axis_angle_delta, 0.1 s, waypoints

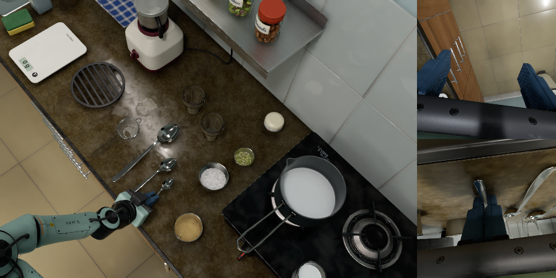R 322 -246 18, 55 -44 -71, 62 78 0, 6. L 244 192 359, 0 0 -100, -36 93 0, 94. Camera -56 -373 1250, 43 -2 -90, 6 -100 5

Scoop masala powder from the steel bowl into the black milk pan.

right position: -1.0 0.0 3.0; rotation: 0.09 0.96 -0.26 7.7; gripper: 0.0
left position: 0.0 0.0 -0.1
